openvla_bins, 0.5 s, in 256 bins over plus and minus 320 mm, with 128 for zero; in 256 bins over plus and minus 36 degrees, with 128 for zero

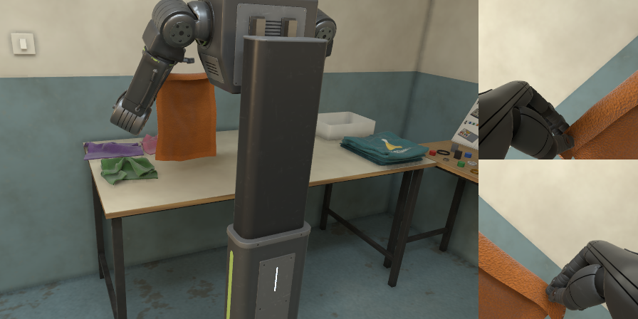R -112 -351 1573, -29 60 75, -35 -79 50, 0, tips 9 36 104, 16 38 104, 2 50 106, -10 39 102, -23 40 92. L -294 -327 1485, -30 60 74, 35 79 -50, 2, tips 13 -26 104, 16 -41 105, 5 -40 106, -10 -39 102, -23 -40 92. Base. Camera 658, 6 -93 -36

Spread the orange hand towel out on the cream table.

127 113 136 148 127 137 0 128 128 128 128 128 128 128 128 128 128 128 128 128 128 128 126 113 136 147 126 138 0 128 128 128 128 128 128 128 128 128 128 128 128 128 128 128 128 128 128
